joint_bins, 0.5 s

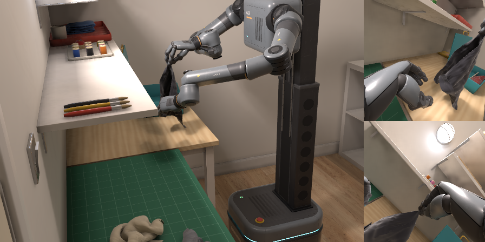R joints 45 36 -69 123 -20 -94 74, 542 -10 1129, 61 -15 -78, 80 9 60, 0, tips 15 42 124, 24 49 124, 6 50 124, -13 47 121. L joints 41 60 -53 88 126 -39 -9, 584 137 961, -30 -68 -67, -90 43 -3, 39, tips 17 -19 124, 26 -75 125, 6 -75 125, -15 -75 121. Torso joints 756. Base. Camera 970 1757 1581, -24 -90 -38, -96 28 -6

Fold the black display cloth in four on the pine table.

128 128 128 128 128 128 128 0 128 128 128 128 128 128 128 128 128 128 128 128 156 80 129 63 121 82 105 101 128 127 128 128 128 128 128 128 128 128 128 128 128 128 128 128
